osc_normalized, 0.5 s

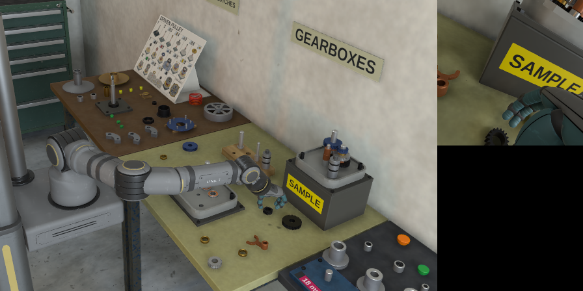R 568 -293 28, 8 24 -97, 94 -35 0, 38, tips 13 14 105, 20 65 105, 6 65 105. Base. Camera -259 -1198 947, 49 71 -51, 84 -53 6

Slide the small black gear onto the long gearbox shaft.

[-0.001, -0.002, -0.064, 0.000, 0.000, 0.000, 0.06, 0.000, 0.000, 0.000, 0.000, 0.000, 0.000, 0.000, 0.000, 0.000, 0.000, 0.000, 0.000]
